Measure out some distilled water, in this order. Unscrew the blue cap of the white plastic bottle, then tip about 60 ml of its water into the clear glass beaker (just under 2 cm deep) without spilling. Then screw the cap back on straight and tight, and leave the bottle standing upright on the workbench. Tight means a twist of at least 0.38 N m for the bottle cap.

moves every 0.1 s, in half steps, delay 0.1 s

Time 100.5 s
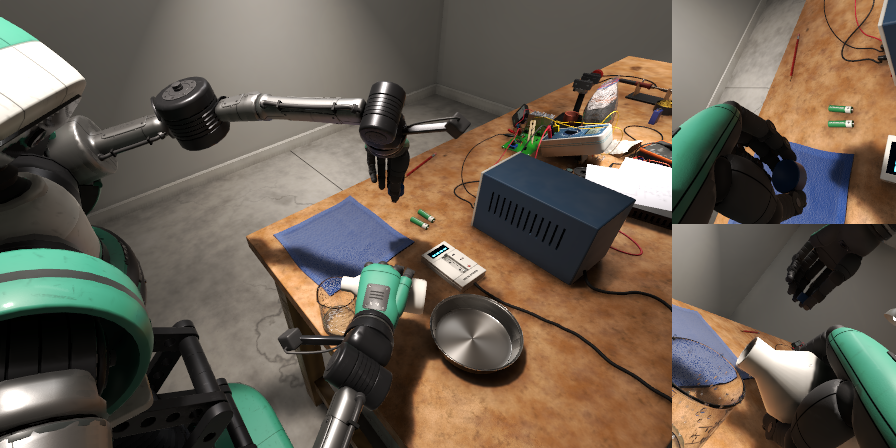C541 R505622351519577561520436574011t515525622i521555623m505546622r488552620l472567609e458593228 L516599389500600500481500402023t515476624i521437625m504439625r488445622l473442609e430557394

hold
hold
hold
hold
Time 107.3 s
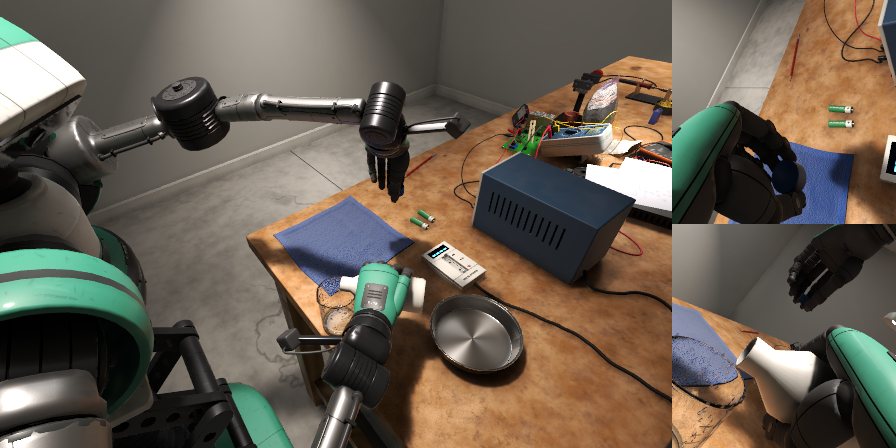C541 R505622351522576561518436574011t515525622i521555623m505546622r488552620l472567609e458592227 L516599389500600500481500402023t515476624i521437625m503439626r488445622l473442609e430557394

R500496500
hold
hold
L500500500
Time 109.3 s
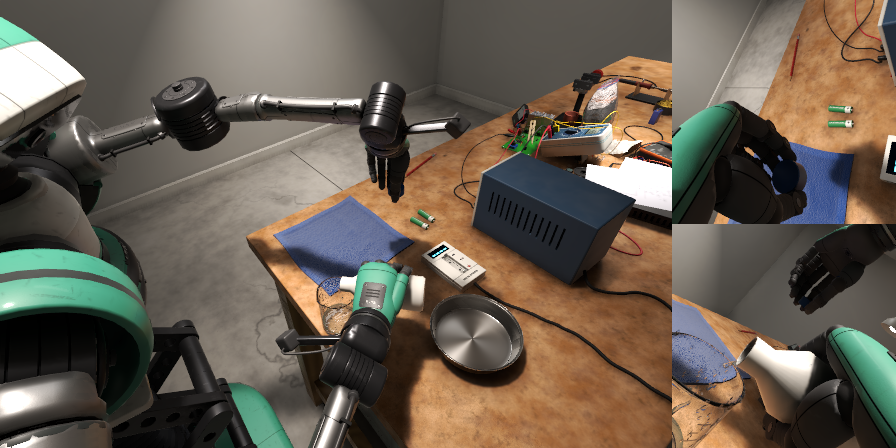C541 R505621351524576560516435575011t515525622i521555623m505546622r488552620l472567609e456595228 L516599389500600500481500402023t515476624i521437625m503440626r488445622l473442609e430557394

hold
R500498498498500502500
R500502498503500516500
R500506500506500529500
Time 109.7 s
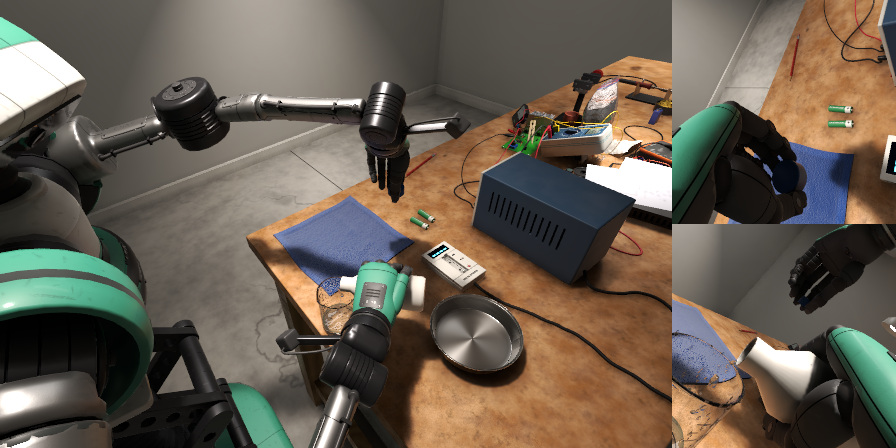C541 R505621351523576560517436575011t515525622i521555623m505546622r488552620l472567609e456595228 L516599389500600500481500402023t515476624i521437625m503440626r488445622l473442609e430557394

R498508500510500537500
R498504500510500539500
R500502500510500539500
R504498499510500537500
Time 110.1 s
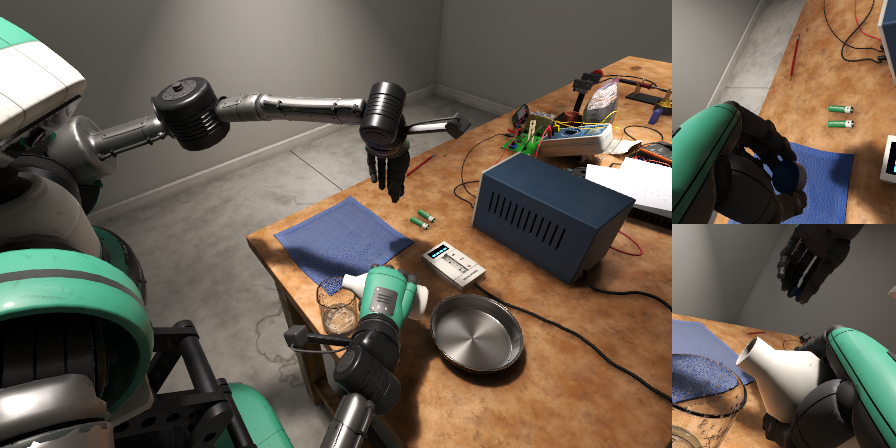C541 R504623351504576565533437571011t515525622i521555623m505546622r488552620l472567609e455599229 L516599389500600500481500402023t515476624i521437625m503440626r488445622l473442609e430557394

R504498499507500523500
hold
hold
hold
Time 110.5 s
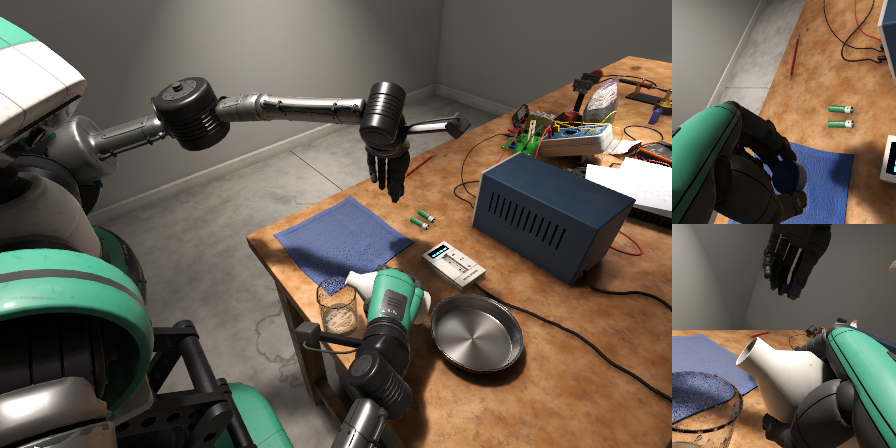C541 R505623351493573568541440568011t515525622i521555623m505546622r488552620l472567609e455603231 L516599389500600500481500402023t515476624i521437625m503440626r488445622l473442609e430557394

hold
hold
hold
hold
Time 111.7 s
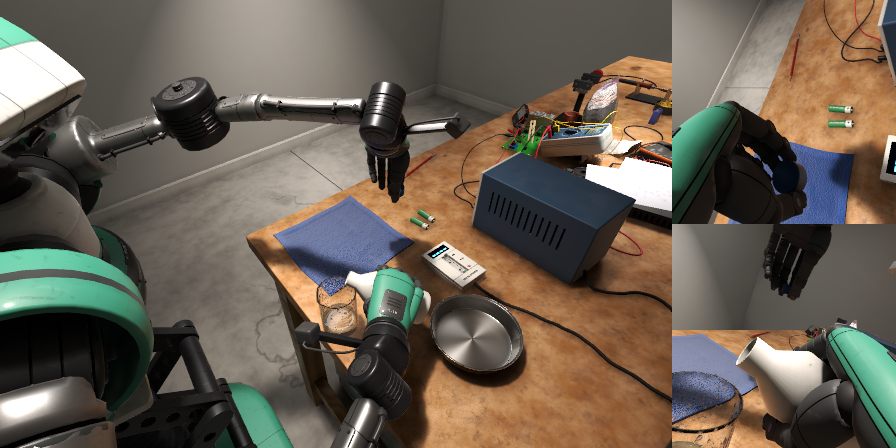C541 R505623351494573568541440568011t515525622i521555623m505546622r488552620l472567609e455603231 L516599389500600500481500402023t515476625i521437625m504440626r488445622l473442609e430557394

hold
R508492498503502512500
R518484498507502523500
R528474504510502537500e523500513
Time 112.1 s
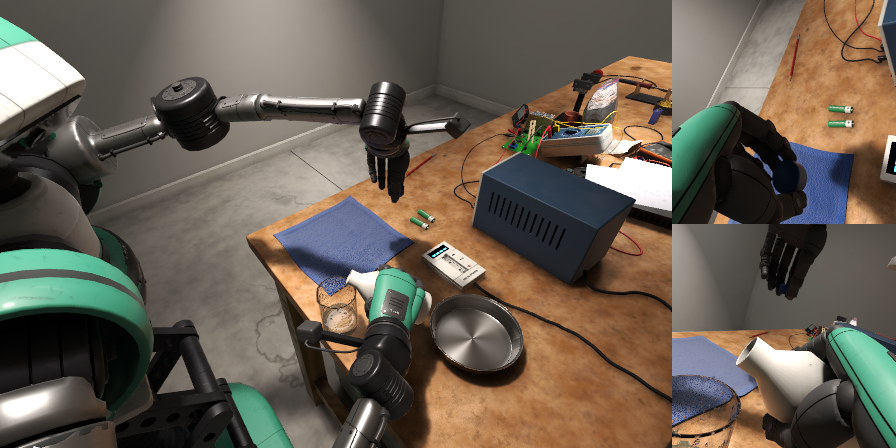C541 R505622351491572569544441567011t515525622i521555623m505546622r488552620l472567609e455603231 L516599389500600500481500402023t515476625i521437625m504440626r488445622l473442609e430557394

R528470514514502544500e532496518
R522466526515504550500
R512470534515504552500
R503476542515504552500
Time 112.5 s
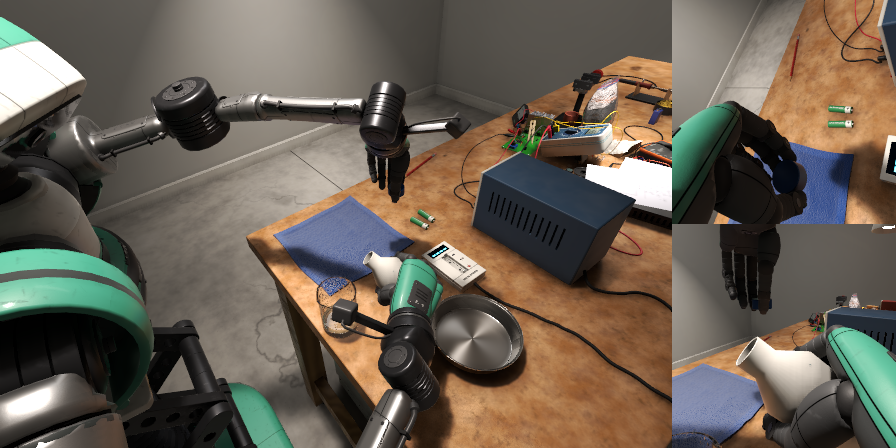C541 R509615355471559576562451561011t515525622i521555623m505546622r488552620l472567609e460603234 L516599389500600500481500402023t515476625i521437625m504440626r488445622l473442609e430557394

R496482550515504552500
R489490554515504552500
R485500554515504552500
R483516553515504552500
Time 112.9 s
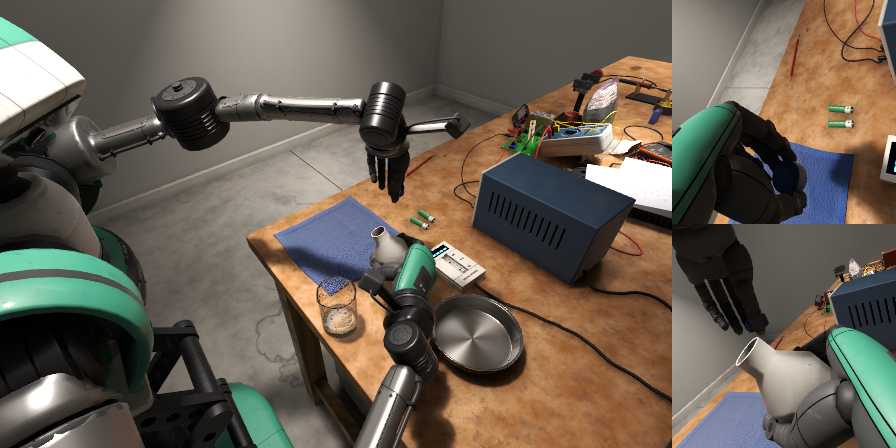C541 R508612365455536582578471556011t515525622i521555623m505546622r488552620l472567609e466605240 L516599389500600500481500402023t515476625i521437625m504440626r488445622l473442609e430557394

R482528551515504552500
R483542543514504546500
R484550532512504538500
R488556521507502525500e475544528
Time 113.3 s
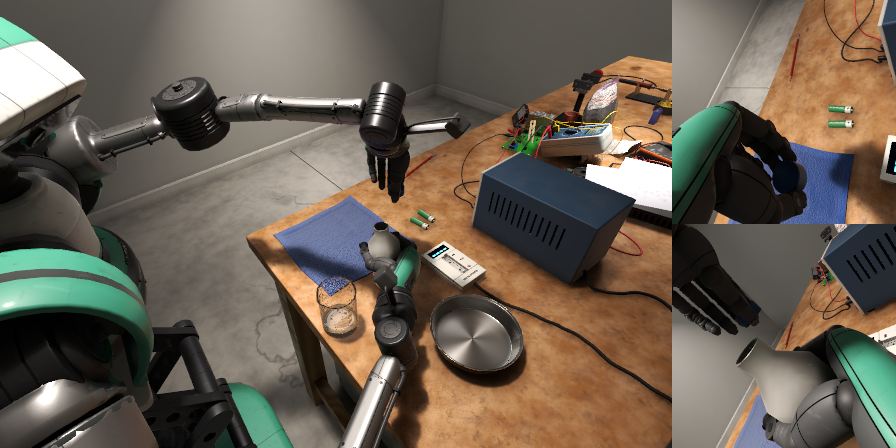C541 R504617375449511585585494552011t515525622i521555623m505546622r488552620l472567609e466614248 L516599389500600500481500402023t515476625i521437625m504440626r488445622l473442609e430557394

R493554514e478534523
R497542507e485524516
R498528502e488516509
R500512500e495506503
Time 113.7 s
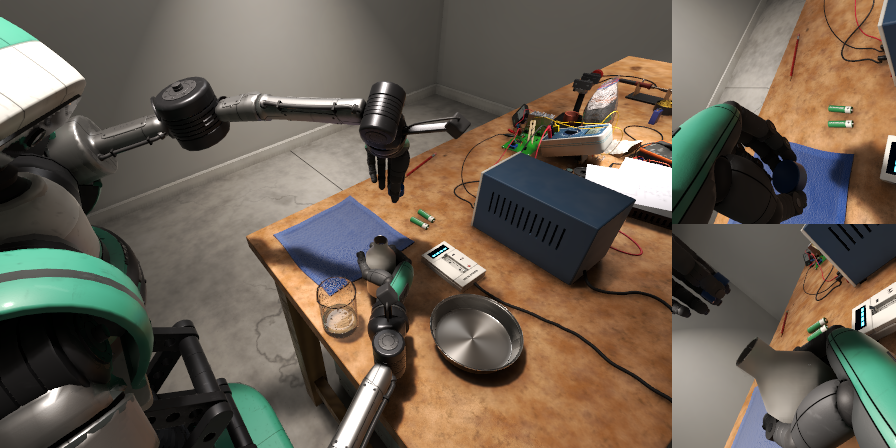C541 R503627377448505586586499552011t515525622i521555623m505546622r488552620l472567609e461622253 L516599389500600500481500402023t515476625i521437625m504440626r488445622l473442609e430557394

Re498500500
hold
hold
L490500484
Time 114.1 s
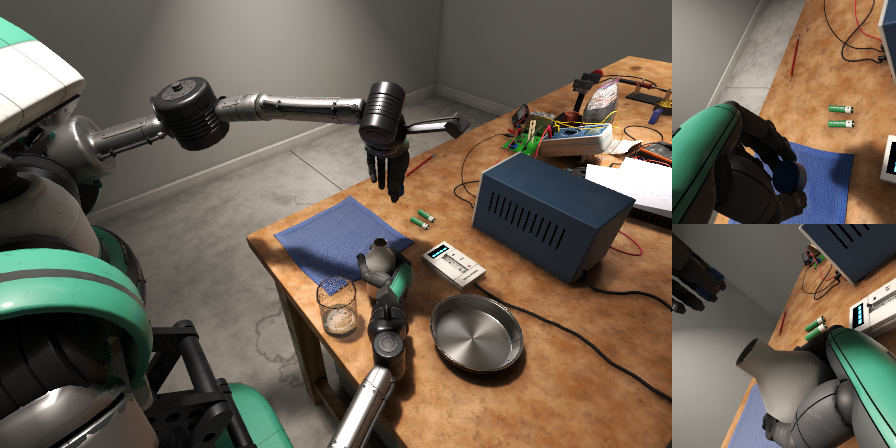C541 R503628377449505586586499552011t516525622i521555623m505546622r488553620l472567609e460623254 L516599389500600500481500402023t515476625i521437625m504440626r488445622l473442609e430557394

L480500465
L465502444t502484496
Ri498477491m500493497 L457504432
L456508430
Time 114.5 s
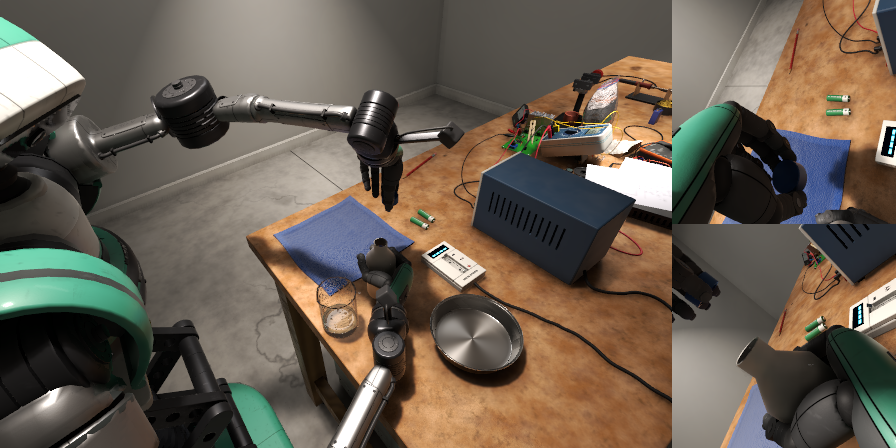C541 R503628377449505586586499552011t516525622i521555623m505546622r488553620l472567609e461623254 L511599381501600500481500402023t515476625i521437625m504440626r488445622l473442609e430557396

L462512439t502482496i499511497
R500502498 L475516458t502480495i499513496m500506497
L487514476t502485496i499511497m500505498e501498496
Ri499474489m502492495r500499500 L494510493e502498498
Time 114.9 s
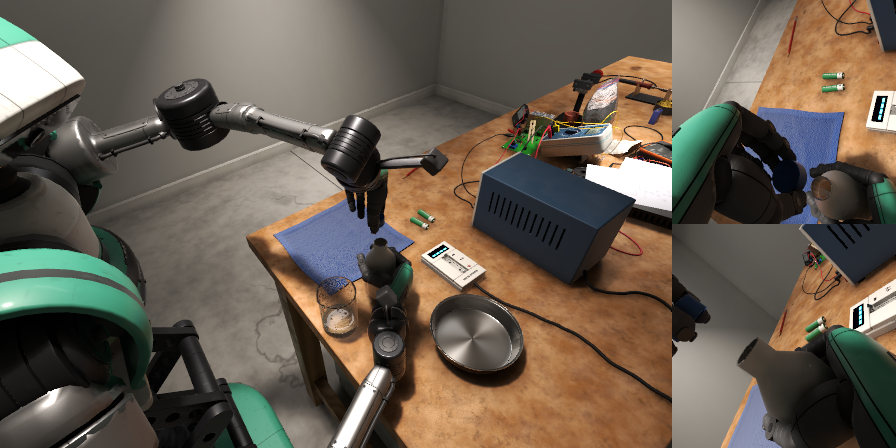C541 R503627377449505586586499552012t516525622i521557625m503546623r488552620l472567609e460623254 L504602370501600500481500402023t515476625i521437626m504440626r488445622l473442609e430558396

hold
hold
Rm501494497r501498499 L500498500
hold
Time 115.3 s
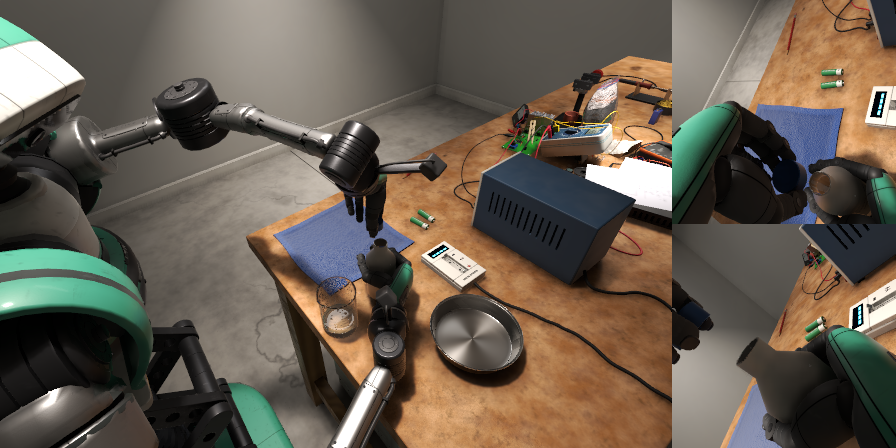C541 R503628377449505586586499552011t516525622i520557624m505545622r488553620l472567609e460623254 L504602370500600500481500402023t516476624i520437626m504440626r488445622l473442609e430558396

hold
L503504497
L507512496
L511522494
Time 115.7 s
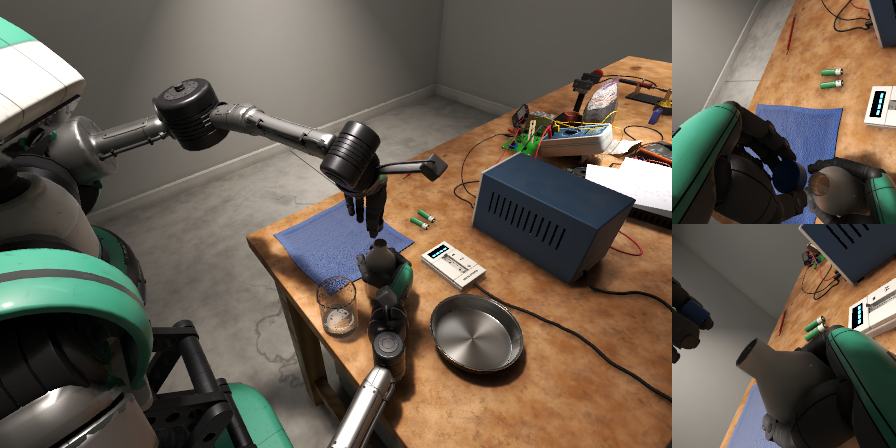C541 R503628377449505586586499552011t516524622i521556624m507545622r488553620l472567609e460623254 L504603369500600500481500402023t516476624i520437626m504440626r488445622l473442609e430558396

L513526493
L509530494
L505532497
L502532498t500485497
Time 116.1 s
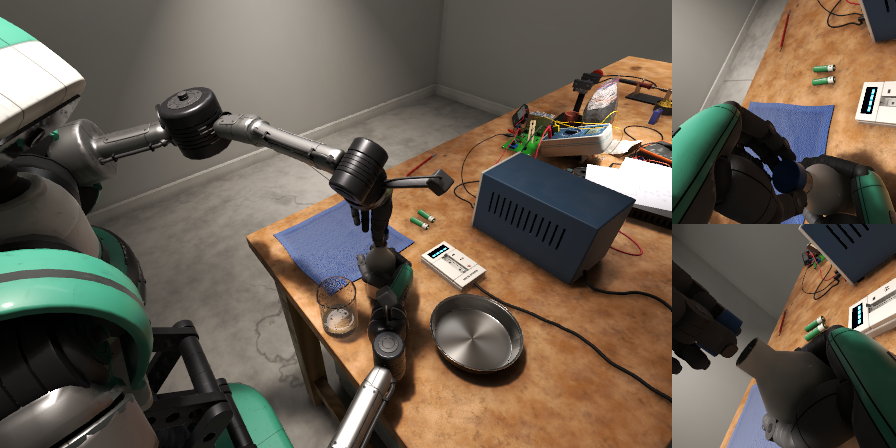C541 R503628377449505586586499552011t516524622i521556624m507545622r488553620l472567609e460623254 L506608368500600500481500402023t516476624i520437626m504440626r488445622l473442609e431561393

L500528500
L500518500
L500510500
L500504500
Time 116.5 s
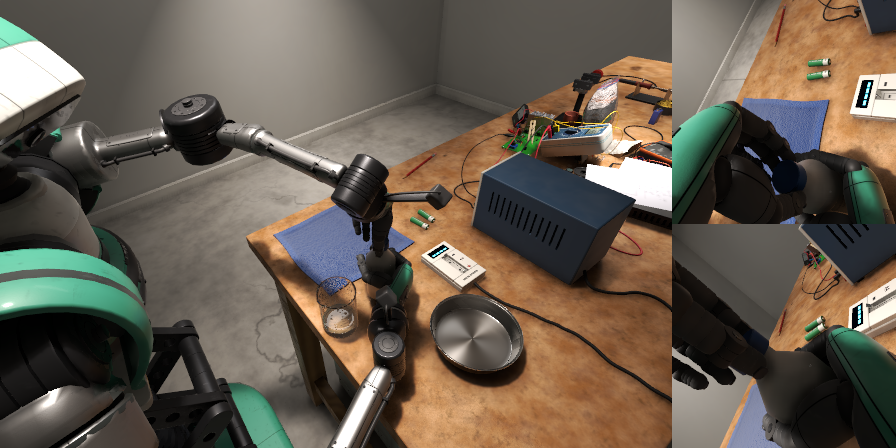C541 R503628377449505586586499552011t516524622i521556624m507545622r488553620l472567609e460623254 L507613368500600500481500402023t514476625i520437626m504440626r488445622l473442609e432564393

L500502500500504500500t502483496
L500502500500520500500t502484497
Rr500499500 L502502500500542500500
L502502502500570500500t501483495i500512496e480486570
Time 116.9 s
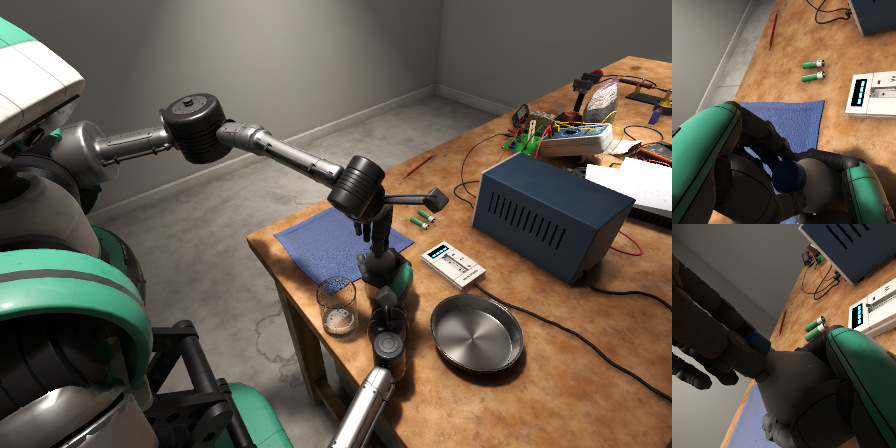C541 R503628377449505586586499552011t516524622i521556624m507545622r488553620l472567609e460623254 L507614368500600500473500404023t515476625i520437626m504440626r488445622l473442609e431564394

L502504500500592502500t502480494i500513495m501506497
L502504500500604502500t502478494i500514495m501507497e463510594
L502504498498606502500
L502504498498608500500
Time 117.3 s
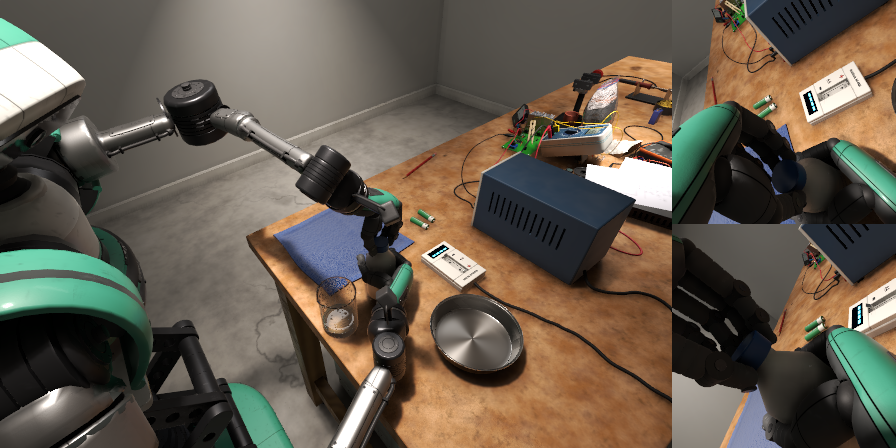C541 R503628377449505586586499552011t516524622i521556624m507545622r488553620l472567609e460623254 L507614368500600500422500437023t515476624i521437625m504440625r488445622l473442609e426563410

L499504496498608500500
L499504496500606500500e459522558
L499504496498606500500
L499504496498606500500
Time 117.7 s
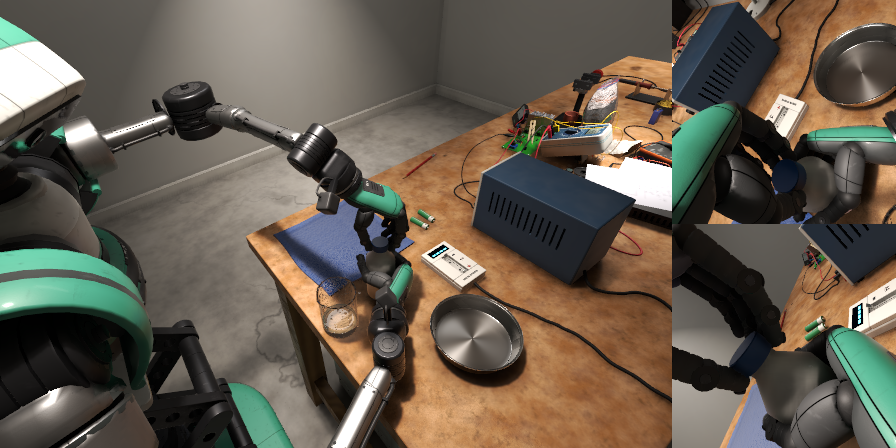C541 R503628377449505586586499552011t515524622i521556624m507545622r488553620l472567609e460623253 L507613367500600501400500505022t515476624i521437625m504440626r488445622l473442609e418567423

L497506497498606500500e493530508
Ri498474488r500498499l499498500 L497504497498606500500
L497504497498608500500
L497504497498608500500
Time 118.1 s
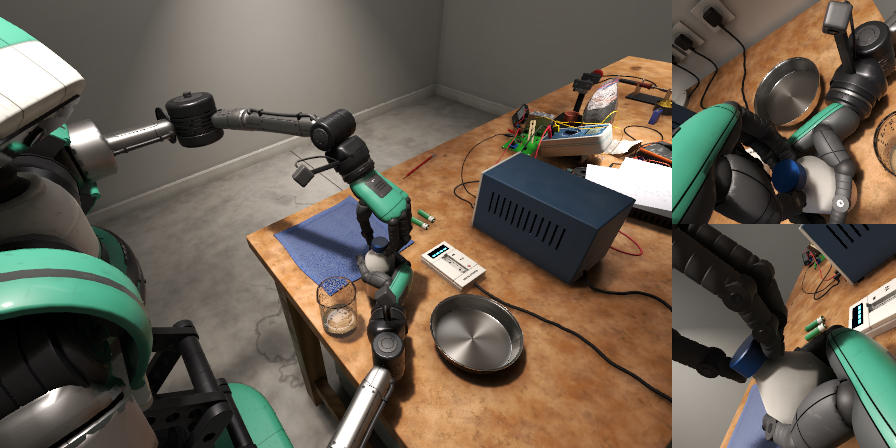C541 R503628377449505586586499551011t516524622i522555624m507545622r488553620l472567609e460623253 L507613367500600501428499569022t515476624i521437625m504440625r488445622l473442609e417572425

R500500502500500500500 L498504498498604500500e548506426
L498504498498586500500e545484425
L498502498498564500500e535472435
R500500500 L498502498500536500500
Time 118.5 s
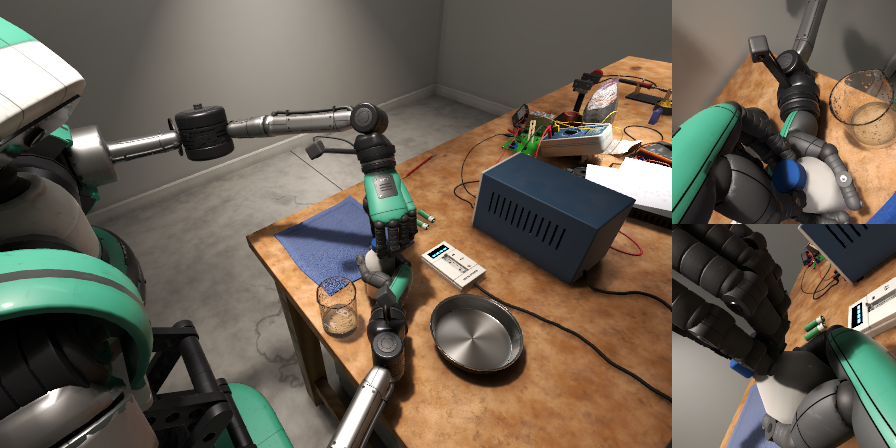C541 R503628377449505586586499551011t516524622i522555624m507545622r488553620l472567609e460622253 L506614367500600500484500599022t515476624i521437625m504440625r488445622l473442609e425574413

L498502498500516500500
hold
hold
Lt502484496i499510497m500505498
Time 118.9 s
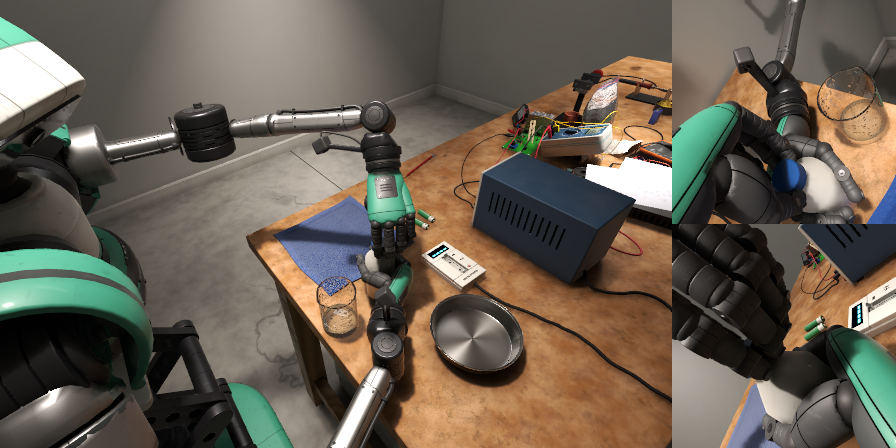C541 R503628377449505586586499551011t516524622i522555624m507545622r488553620l472567609e460623253 L506614366501600500495500600022t515476624i521437625m504440625r488445622l473442609e427572408

Lt501494499i500504499m500502499
Ri497476489m498495498l499497500 Lt500501500i500499500m500499500r500499500
Lt500501500r500498500l500498500
Lt500501500i500498500m500498500r500497500l500497500
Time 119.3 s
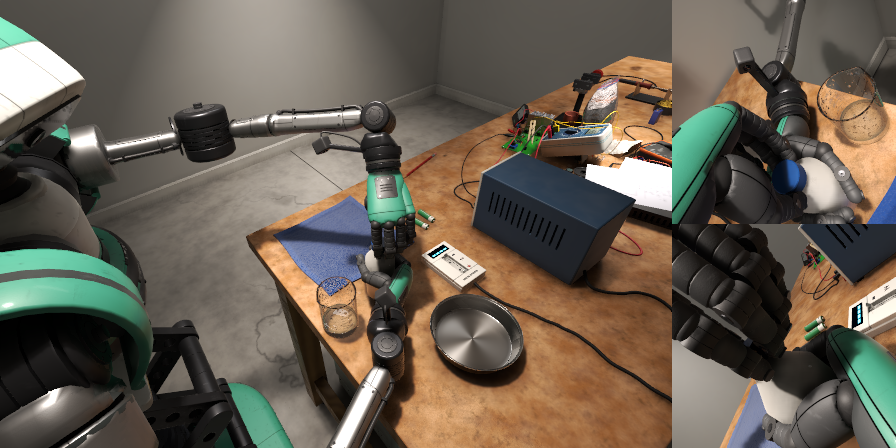C541 R503628377449505586586499551011t516524622i522555624m505545623r488553620l472567609e460623253 L506614366501600500495500600026t515478624i521436626m504439625r488444622l473442609e427572408

Rm500493496 Lt500501500i500497500m500497500r500497500l500497500
L500500500t500504500i500494500m500492500r500493500l500493500
Lt501509500i500489500m500486500r500487500l500487500
Rm499495497 Lt501506500r500483500l500488501
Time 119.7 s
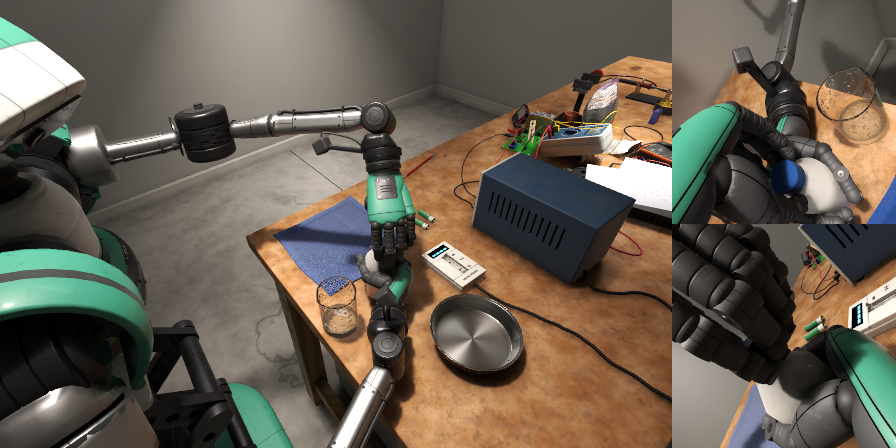C541 R503628377449505586586499551011t516524622i522555624m507545622r488553620l472567609e460623253 L506614366500600500495500600034t515481625i521431626m504433625r488438622l473436609e427572408

Lt500501500i500495500r500489500l500488500
Lt500497500r500494500
hold
L500498502500496500500
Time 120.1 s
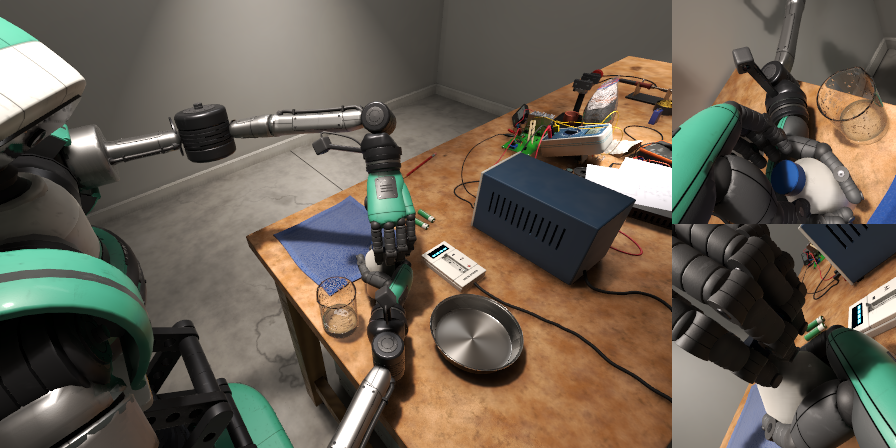C541 R503628377449505586586499551011t516524622i522555624m506545622r488553620l472567609e460623253 L506614366500600500495500600045t515484625i521424626m504423626r488424622l473422610e427572408

L501498504500480500500e489494527
L501496506500458500500
L499498506500430500500
L499500504500410500500e452478580
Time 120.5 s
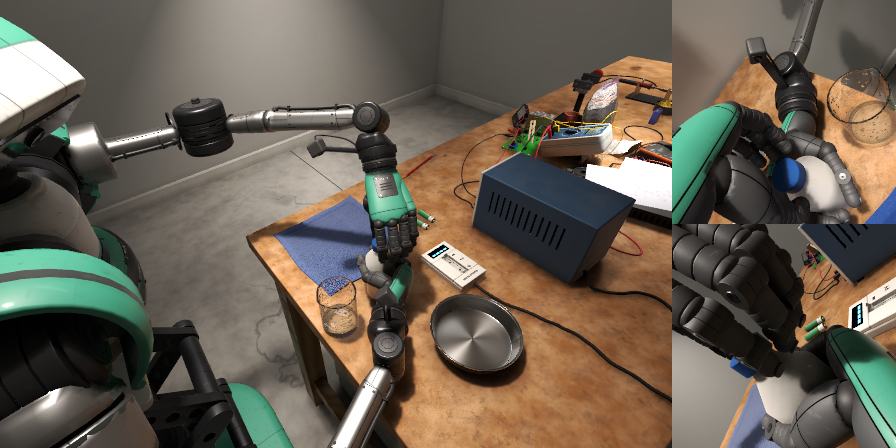C541 R503628377449505586586499551011t516524622i522555624m506545622r488553620l472567609e460623254 L507614367500600500476500597044t515483625i521424626m504423626r488423622l473421609e425571412

L498500502500402500500
R500500500 L498498498500402500500
L500498498498404498500
L500498498498404498500
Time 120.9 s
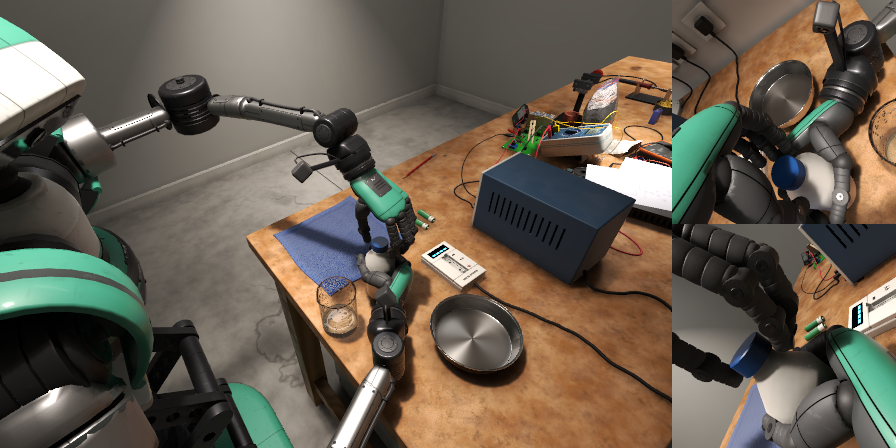C541 R503628377449505586586499551011t516524622i522555624m506545622r488553620l472567609e460623253 L506614367500600501421499562044t515483625i521424626m504423626r488423622l473421609e416564425

L500498498498402498500
L500498498500398500500
L502498500500394500500
L502498500500392500500
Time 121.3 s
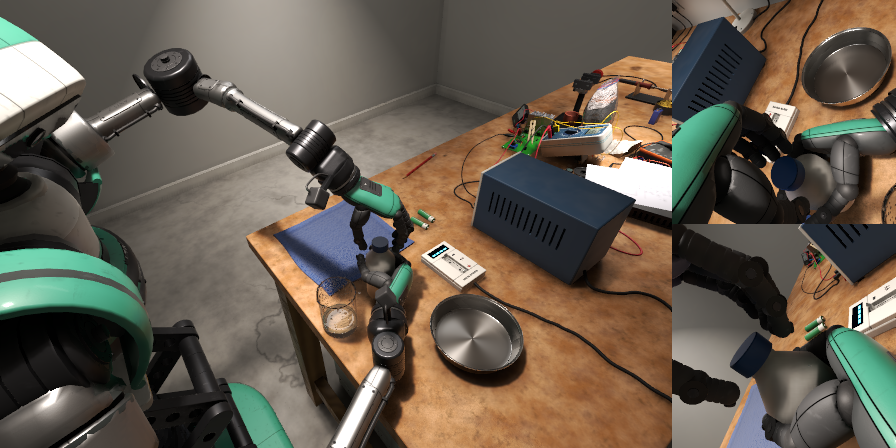C541 R503628377449505586586499551011t516524622i522555624m506545622r488553620l472567609e460623254 L506614367500600500400500499044t515483625i521424626m504423626r488423622l473421609e416553423

L502498500502392500500
L500498500502394500500e550534428
L502498498502394500500e550574430
L500502498500394500500e548582420
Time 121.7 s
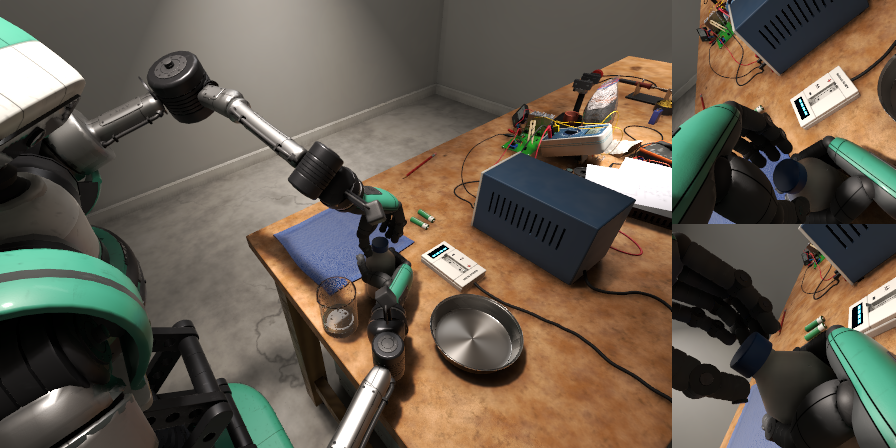C541 R503628377449505586586499551011t516524622i522555624m506545622r488553620l472567609e460623254 L507613367501600500426501433044t515483625i521424626m504423626r488423622l473421609e423551411

L498504498500406502500
L496500499500426502500
L496500499500452502500
hold
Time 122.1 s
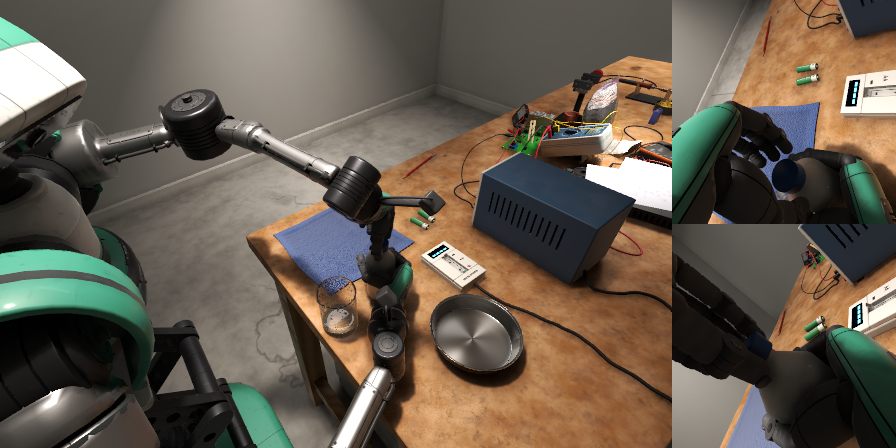C541 R503628377449505586586499551011t516524622i522555624m506545622r488553620l472567609e461623253 L506613367501600500476500403044t515483625i521424626m504423626r488423622l473421609e431563396

hold
Lt500498500i500501500m500501500r500501500
L500502500t500494500i500505500m500505500r500505500l500504500
Rt502539486m499496498r500499500 L500504500i500505500
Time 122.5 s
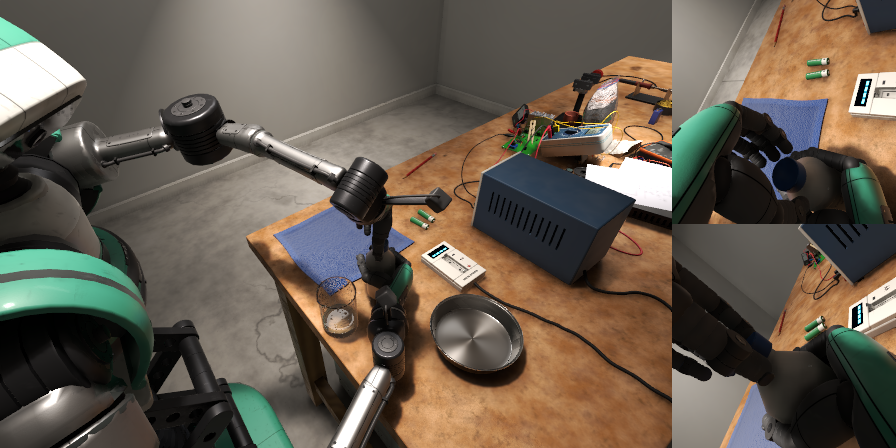C541 R503628377449505586586499551011t516524622i522555624m506545622r488553620l472567609e460623253 L506613367500600500480500402042t515482625i521425626m504424625r488424622l473421609e432563393

Lt500495500i500506500m500505500r500505500l500504500
Lt500495500i500506500m500505500r500505500l500504500
Li500506500m500505500r500505500l500504500
Rm499494497r500498499 Lt499500500i500506500m500505500r500505500l500504500
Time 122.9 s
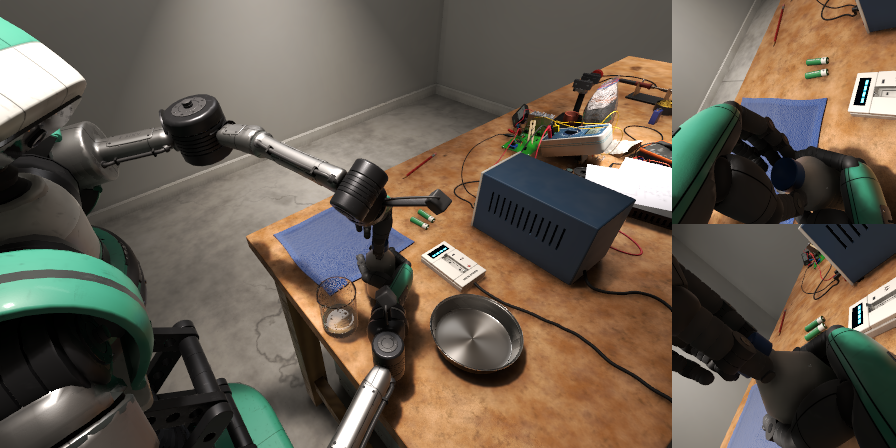C541 R503628377449505586586499551011t515524622i522555624m506545622r488553620l472567609e461623253 L506614367500600500480500402029t516475625i521433626m504431626r488431622l473427609e432564393

Li500501500m500506500r500505500l500505500
Lm500506500r500505500l500505500
Rm502491495 Lt500498499i500503499m500501499r500506500l500506500
L500500500t501480495i499512497m500504498r500505500l500507500
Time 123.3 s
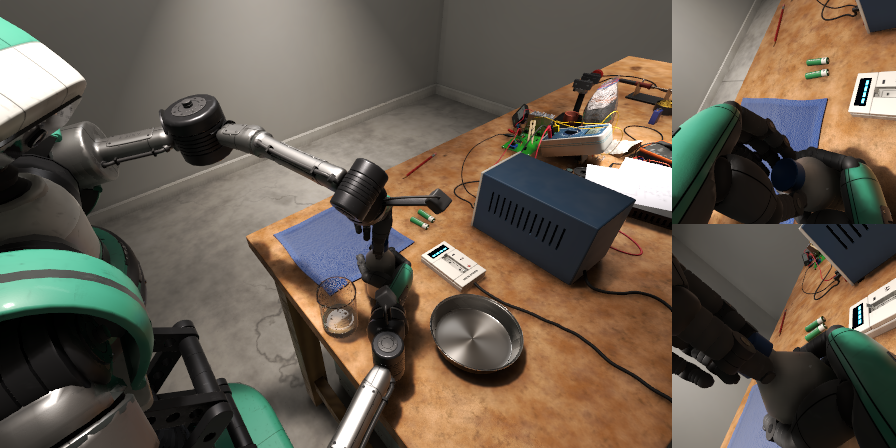C541 R503628377449505586586499551011t515524622i521555624m503545623r488553620l472567609e460623253 L506614368500600500480500402027t515477625i521434626m504436626r488437622l473433609e432564393

Lt503467488i499519494m500508496
Ri498475489m501493496r500498499 Lt503466487i499519493m500509496
Li499520493m501510496r500501500
L500498502500502500500l500501500
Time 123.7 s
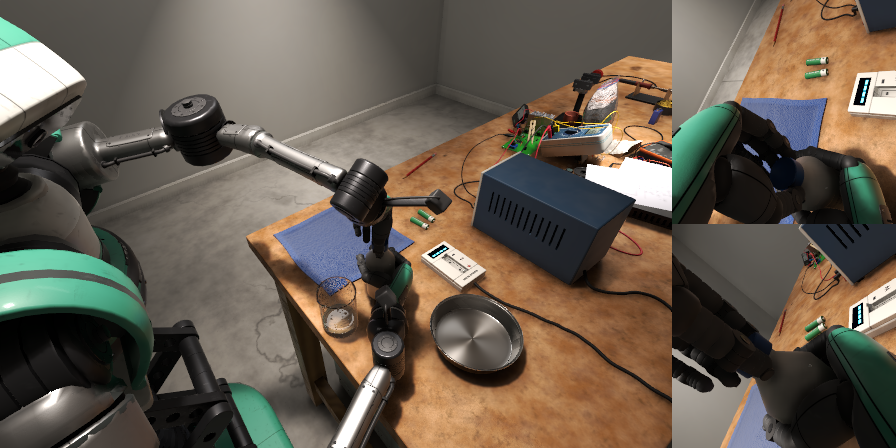C541 R503628377449505586586499551011t515524622i521555624m504545622r488552620l472567609e461623253 L506614367500600500480500402022t515472624i521435626m503436625r488441622l473439609e432564393

Rm502491495r500499500l499497500 L500500500500518500500
L500500500500538500500
L498500502498562500500
L498502502498582502500t503467487i499522492m500511496
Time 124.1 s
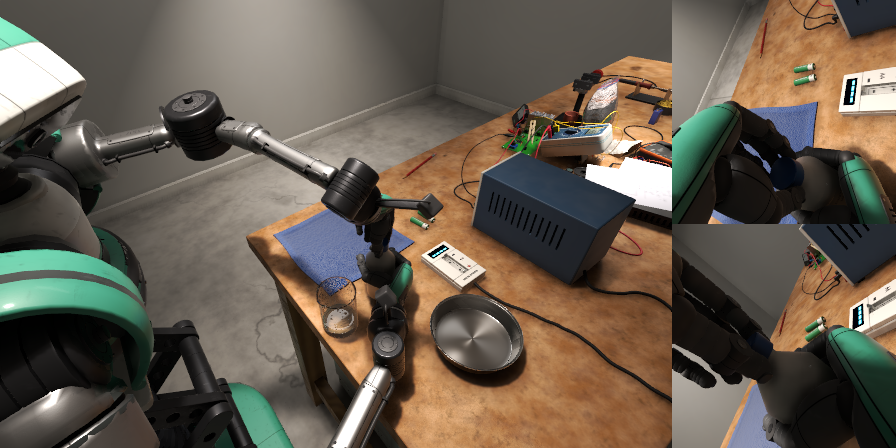C541 R503627377449505586586499551011t515524622i520556624m504545622r488553620l471567609e461623254 L506614367500600501464501407022t516472624i521435626m504435625r488442622l472440609e431563396

L498502502498592502500
L500502500500594500500t504463483i499524490m501512495e463514584
L500502500500594500500t504459480i498526489m501513494
L500504500498596500500t505457478i497527488m501514494
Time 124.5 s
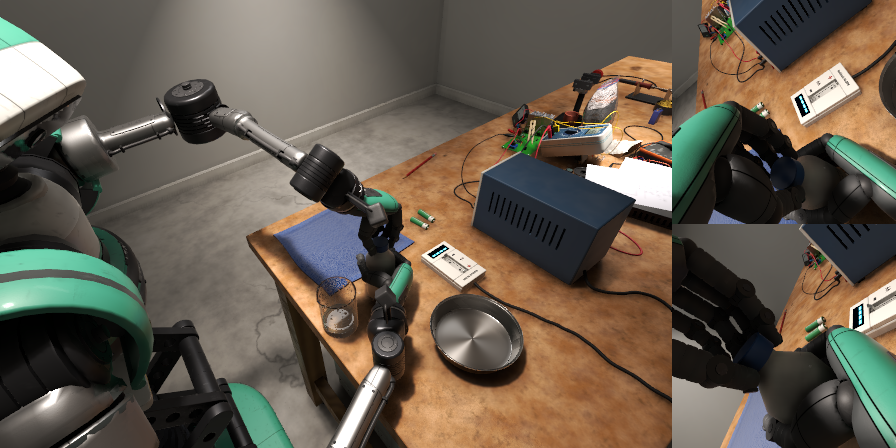C541 R503627377449505586586499551011t515524622i520556624m504545622r488553620l471567609e461623254 L506614367500600500417500445021t515472624i524436626m504436625r488442622l472440609e425563413

Rt502538486i499474488m502491494l500496500 L500504502498596502500
L500504502498596502500t506458479e465518548
L500504502498596500500
Rm501493496 L500504502498592500500
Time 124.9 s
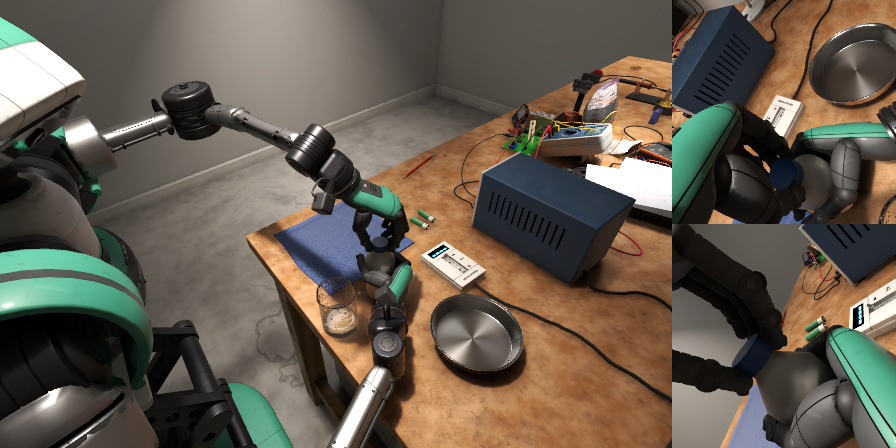C541 R503628377449505586586499551010t515524622i521555624m504544621r488552620l471566610e460623254 L506614367500600501400500507021t517472624i519435625m503436625r488442622l472440609e417567424

L500502502498576500500
L500502502498558500500t498458479i501529488
Rm500495498l500495499 L500502500498544500500e503506495
L500502498500538500500t492460479i500530487m501511495
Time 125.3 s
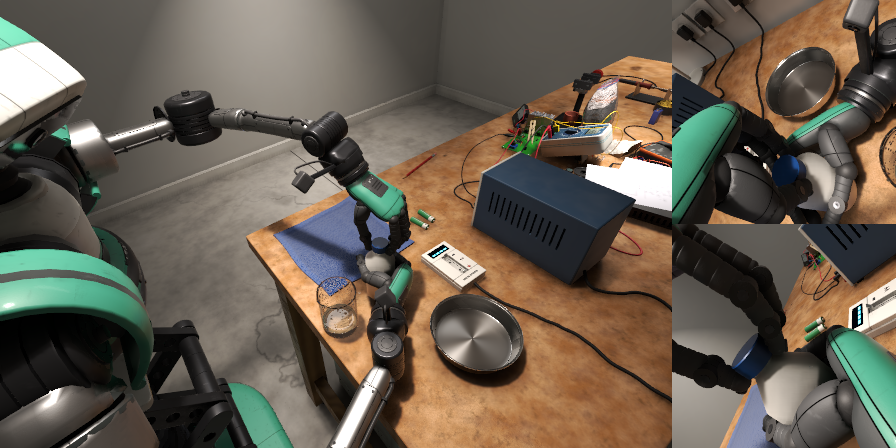C541 R503628377449505586586499551011t515523622i521554623m505544621r488552620l471566610e460623253 L506614368500600500415500553019t525470624i522434626m503438625r488442622l472440609e415572427

Rm501494497 L499502496500544500500
Rt501540486m502490494r501498499l499497500 L500502498500556502500
L500502498500562502500t490460479m502510495
Rm501493496 L500502498500562502500t487460479i499531487
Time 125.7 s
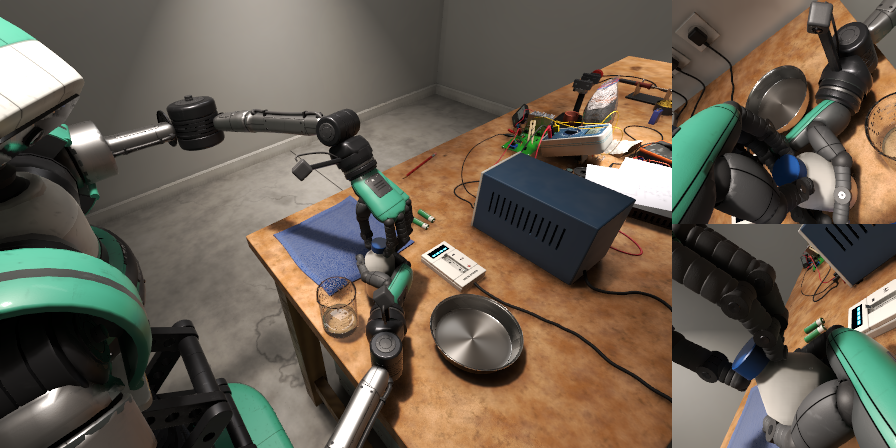C541 R503628377450505586587499550011t514523622i520553623m504543621r488552620l471565609e460623253 L507614368500600500435500576018t527470623i520434626m503440624r488442622l472440609e417574425

Rm500496498r500499500l500496500 L498500498500552500500
Rm500497499 L497500497500542500500t485460479m501507496
Rt502541485m501495497
Rm502492495r500498499l500495499 L498500498500512502500
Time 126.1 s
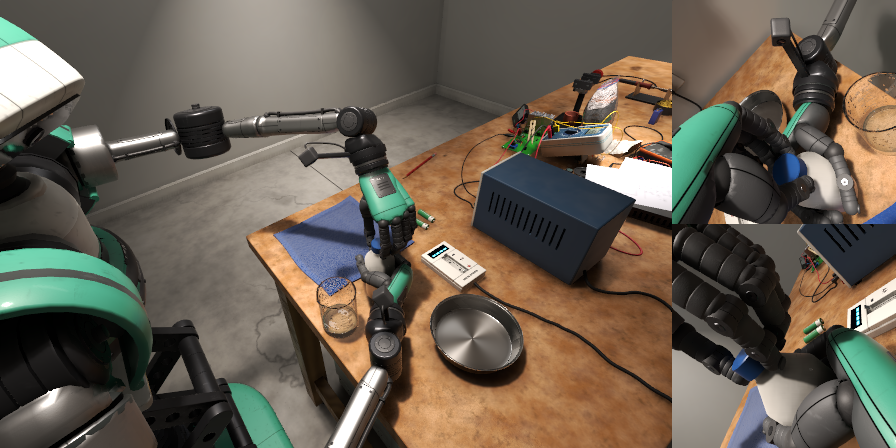C541 R503627377451505587587499550012t514522622i520553623m504544622r488552620l470565610e460623253 L507614368501600499462501592017t527469623i522433626m503441624r488442622l472440609e421576419

hold
hold
Rt501532491i499483493m501495498r500499500l500497500 Lt490468486i498525491m501506498
Rt500511498i500494498m500499499r500499500l500499500 Lt494490497i499509498m501502499
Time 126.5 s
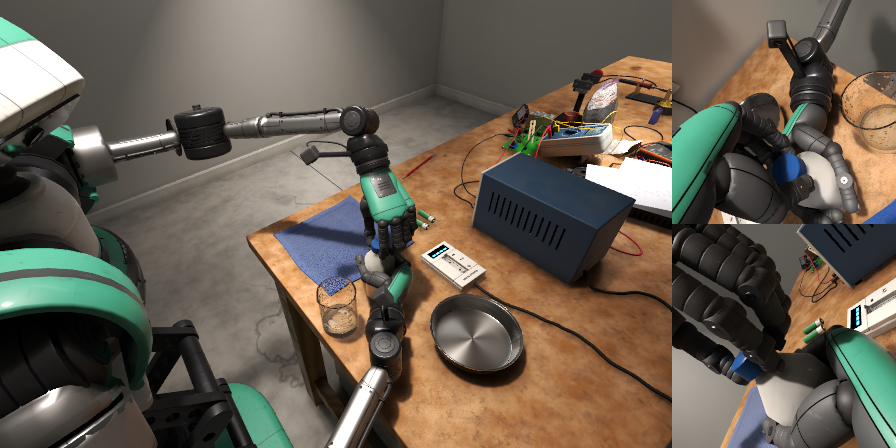C541 R503627377451505587587499549011t514521622i520553623m504543621r488551619l470564609e460623253 L507614368500600499463501593017t528468623i522433626m503441623r488442622l472440609e422576417

Rt500500499i499500500m500501500r500501500l500501500 Lt499501500i500499500m500499500r500499500l500499500
Rt500501500i499501500m500501500r500502500l499501500 Lt498502500m500498500r500498500l500498500
Rt500502500i499502500m500502500r500503500l499502500 Lt497502500i501499499m500497500r500497500l500497500
Rt499501500i500501500m499503500r500503500l499502500 Lt498502500i500499499m500496500r500497500l500497500
